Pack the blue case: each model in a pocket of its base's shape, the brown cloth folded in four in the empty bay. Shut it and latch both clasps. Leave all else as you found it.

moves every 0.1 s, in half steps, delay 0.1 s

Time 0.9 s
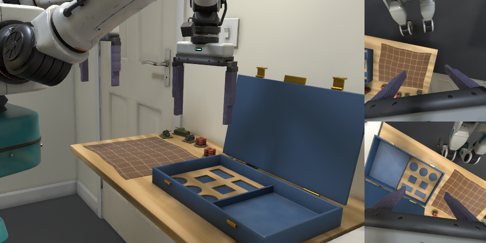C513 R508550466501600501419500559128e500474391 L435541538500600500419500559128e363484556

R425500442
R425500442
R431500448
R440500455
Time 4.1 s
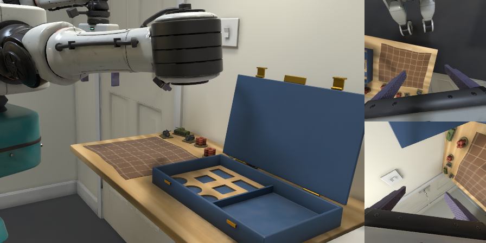C513 R495522514503518598448584486128e502507373 L435541538500600500419500559128e363484556

R370466506539438424500
R359478486542436421500
R349486465546434419500e510534516
R346492445552432416500e511530520
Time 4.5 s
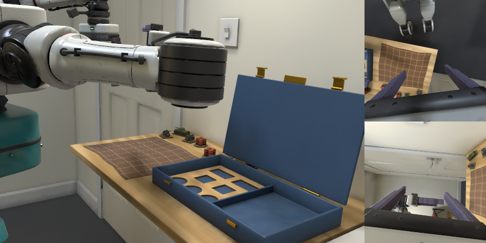C513 R464516512459498591510599507128e504515376 L435541538500600500419500559128e363484556

R350500427558430414500e514524525
R365520414559428412500e517522528
R389544407558428414500e518516535
R419568405555430416500e517512540
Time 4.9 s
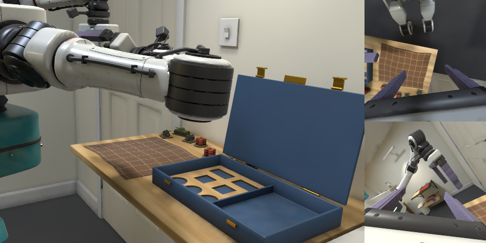C513 R435521494418507557548561563128e507519382 L435541538500600500419500559128e363484556

R449582412551434421500e516506541
R481586425545438424500e517496537
R508582441538442428500e518488538
R531576455532448433500e514488542
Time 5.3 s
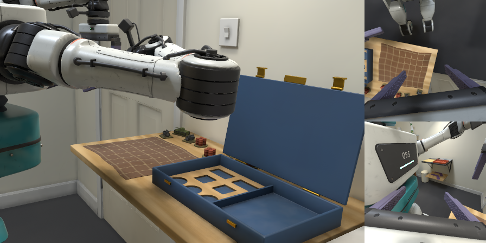C513 R429539477413544524530507595128e510518390 L435541538500600500419500559128e363484556

R547568465528452438500e513484532
R559560472522454441500e511480537
R569552481518458442500e511478531
R576542488515462445500e510478527
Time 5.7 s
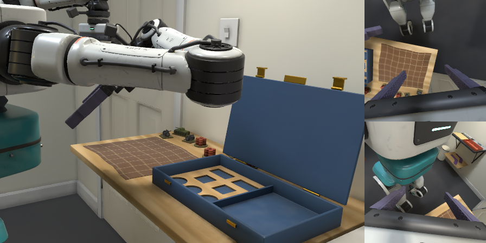C513 R442553471436576508492483598128e513514396 L435541538500600500419500559128e363484556

R581530490513466448500e504478527
R581520493508470452500e503476523
R579512497506474455500e503472520
R574504500504476459500e501472521
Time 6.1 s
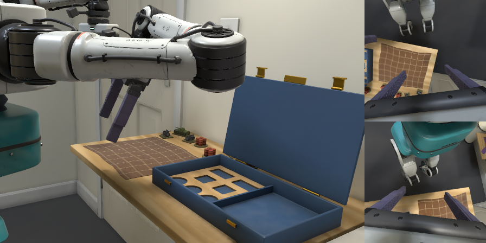C513 R460558469467594503462484591128e514509401 L435541538500600500419500559128e363484556

R566498498501480465500e501478516
R559494497500486469500e500480511
R551492500500488472500e501484510
R542492500500490477500e500488508
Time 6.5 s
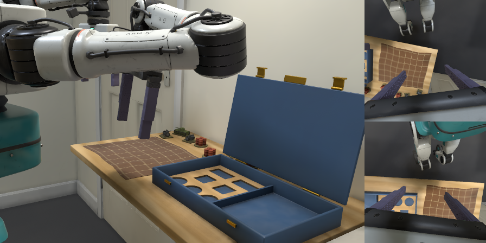C513 R473557469491600501448494585128e514505403 L435541538500600500419500559128e363484556

R531492500499492484500e500490508
R520494500500496489500e500494506
R511496500500498494500e499492501
Re499496501
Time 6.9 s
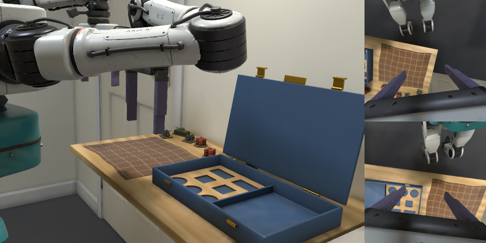C513 R478556469500600500444500583128e514503404 L435541538500600500419500559128e363484556

hold
R500502500
hold
B501500499
B504500490
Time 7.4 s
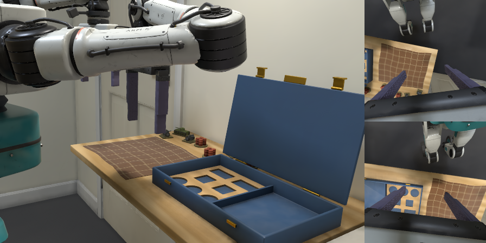C513 R479556469499600500444500583128e514503404 L435541538500600500419500559128e364484556

B510500476
B517499460
R501500499 L503502500 B523499447
B527499438
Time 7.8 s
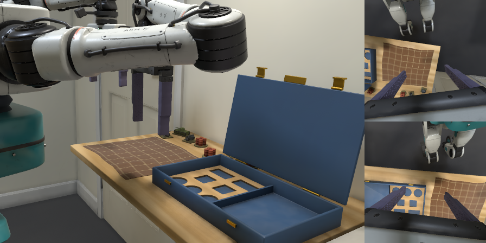C513 R484556464500600500452500588128e513503394 L447541537500600500425500566128e381484563

L501500499 B529498434
R500500500499500499500 B529498433
B527498437
B524499444
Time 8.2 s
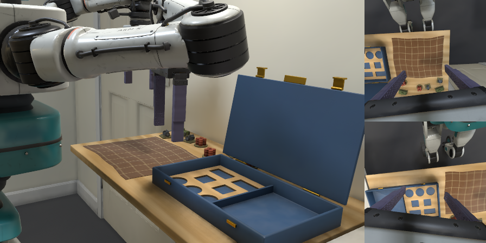C513 R495556452500600500471500596128e509503378 L474541531500600500440500580128e414484570

B519499455
R500500500 B513500469
B506500486
R499500501 L497500503
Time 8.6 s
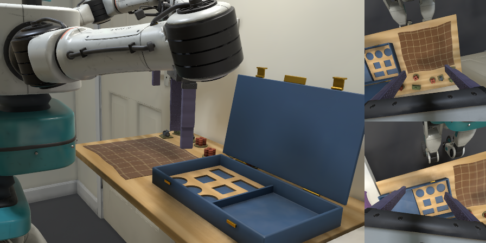C513 R500556444500600500483500598128e506503371 L489541525500600500450499587128e431484571

hold
hold
hold
R504502496500500500494 L506508506500500500496
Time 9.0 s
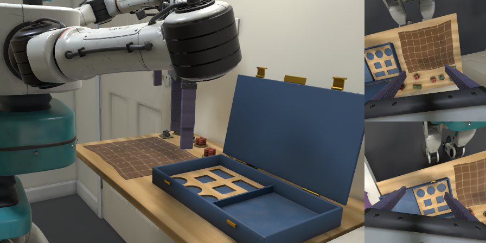C513 R500556444500600500482500598128e506503371 L489541525500600500450500586128e430484571

R508504491500500500477 L514518514501498499482
R518508484 L526532525503496497500
R527512476500500500460 L537546534501494496465
R535516467500500500466 L547558544503494494500
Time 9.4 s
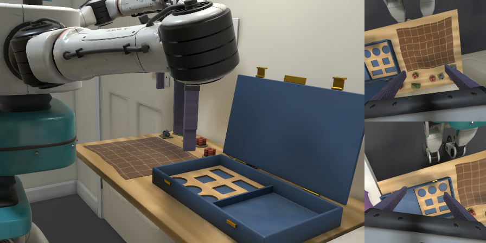C513 R503557442500600500482500598100e504505367 L493546529501600501448499585109e431488572

R542520460500500500460 L554564551504492493477
R545522460500500500472 L555568552504492493500
R541526462500500500488 L555568552504492493482
R530530473 L554568554504492493500
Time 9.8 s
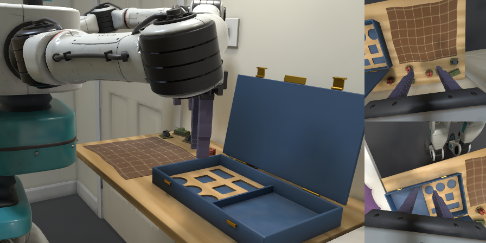C513 R512562433499600500482500598044e498508360 L504561540505600504443500582065e435496572

R517532486 L551566551504492493491
R508524494 L544564541503494494500
R503516497 L533558530503496494500
L518544516
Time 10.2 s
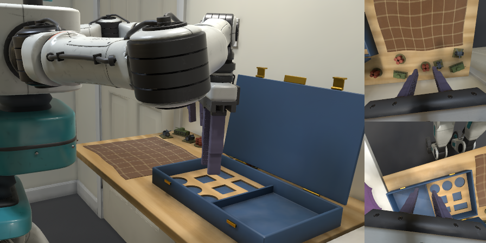C513 R516568430499600500482500598044e497510358 L515575550508599506439500579048e438504570

L506528506
L501514501
hold
hold
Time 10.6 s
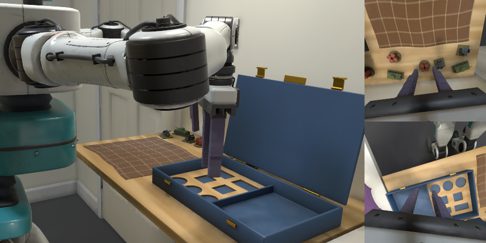C513 R516568430500600500482500598044e497510358 L516581552510599507438500579048e438506570

hold
L500508500
L500518500
L500532497
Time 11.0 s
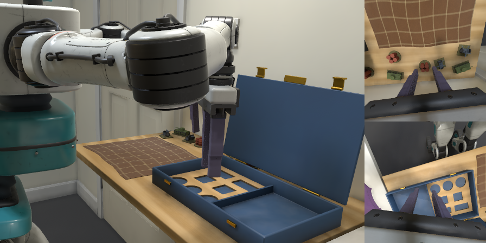C513 R516568430500600500482500598044e497510358 L516583552510599507438500579048e439507570

L500538497501502501500
L500534500
L500522500
hold
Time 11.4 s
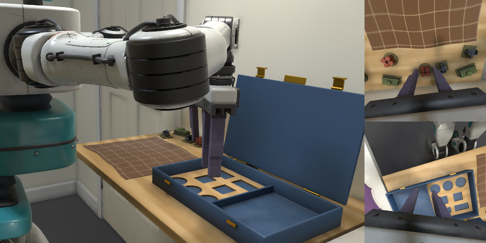C513 R516568430500600500482500598044e497510358 L516590552509599508439499579048e439511569

L501502499
hold
hold
L499500499500500500460
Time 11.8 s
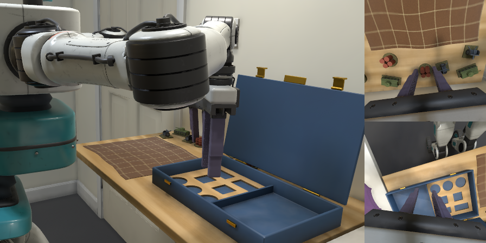C513 R516568430500600500482500598044e497510358 L516590551509599508439500579048e440511569

L499500499500500500460
L500500500500500500460
hold
L500500500500500500471
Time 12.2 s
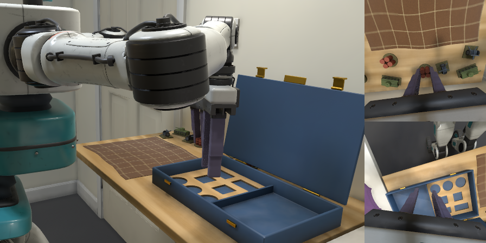C513 R516568430500600500482500598044e497510358 L516590551509599508439499579029e440511569

hold
L500498500
L500490500
L500476500
L499452496500502500500e496468501
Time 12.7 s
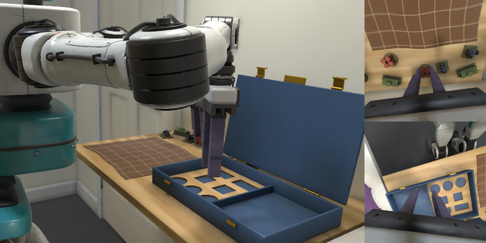C513 R516568430500600500482500598044e497510358 L516587551509599508439500579028e439509569

L496436484500506500500
L491442455500516500500
L484460425499526501500
L481480408500532500500
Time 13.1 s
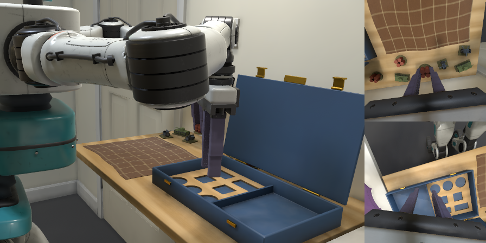C513 R516568430500600500482500598044e497510358 L514575542510599506449500586028e439502568

L480494404500534500500
L480498404499534501500
L481500405499534501500
L481500405500534500500
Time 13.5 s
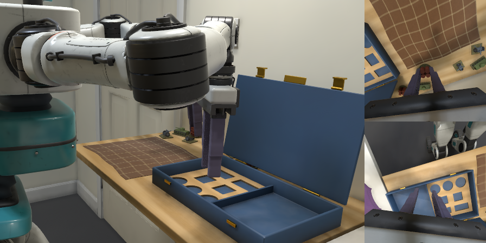C513 R516568430500600500482500598044e497510358 L510575520512599504473499596028e443501563

L481500405500534500500
L481498405497534500500
L480500404497536500500
L479500405500536500500
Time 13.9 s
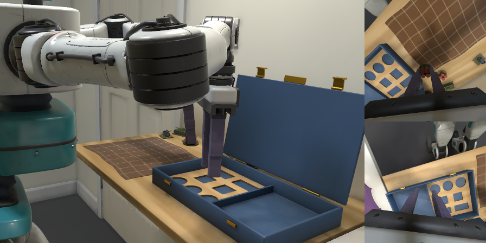C513 R516568430500600500482500598044e497510358 L506575499512599500500500600028e448501555

L480500404500534500500
L480498404499534501500
L480500407497534500500
L481504414499530499500
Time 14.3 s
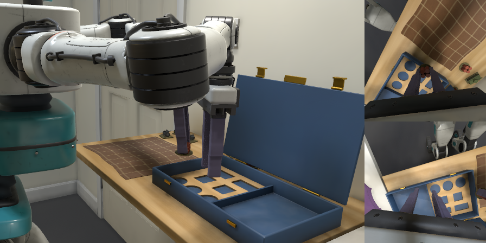C513 R516568430500600500482500598044e497510358 L501575478511599497526500596028e454502544

L484510428500524500500
L490516456500514500500
L497520483499506499500
L500514497
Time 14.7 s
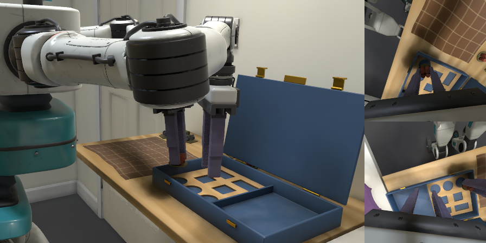C513 R516568430500600500482500598044e497510358 L499578467511599495538500592028e456504536

hold
hold
hold
L501508501
L501518501
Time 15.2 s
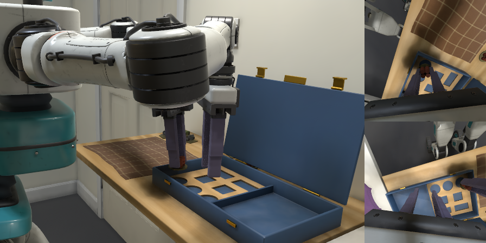C513 R516568430500600500482500598044e497510358 L499579467512599495538500592028e456504537

L500530500
L499534501501500501500
L500530503
L500520500
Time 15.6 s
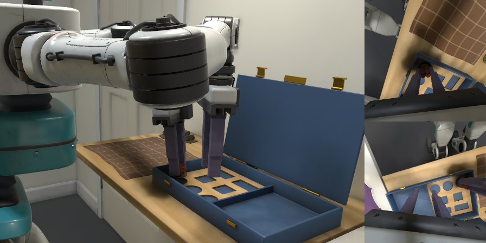C513 R516568430500600500482500598044e497510358 L499585468511599496538500592028e456508536

L499514499
L500512500
hold
L500502500
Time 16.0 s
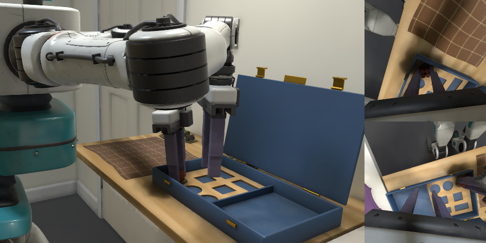C513 R516568430500600500482500598044e497510358 L499588468511599496538500592028e457509536

hold
hold
L500500500500500500510
hold
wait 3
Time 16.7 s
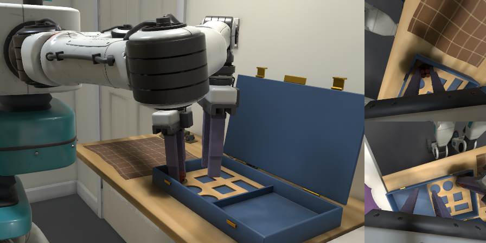C513 R516568430500600500482500598044e497510358 L499588468511599496538500592039e457509536

hold
L500494500
L500484500
L500464506
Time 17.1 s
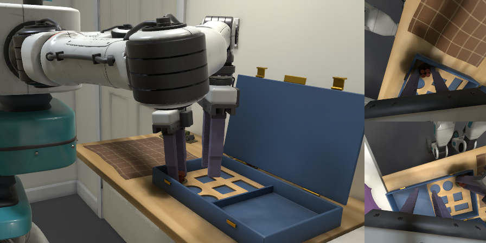C513 R516568430500600500482500598044e497510358 L499587468511599496538500592038e457508536

L499444510500498500500
L496440530499494501500
L492454562496486501500
L490472586494482503500e466482582
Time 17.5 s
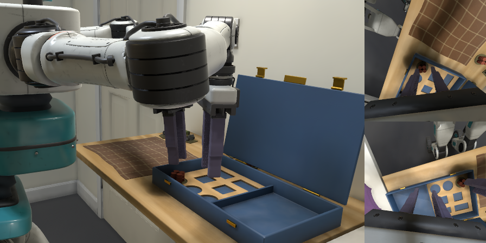C513 R516568430500600500482500598044e497510358 L498575475511599495533501594038e454502544

L489488596493480504500e461492585
L488498598494478506503e456498581
L488502598494478506500
L488500598494480503504
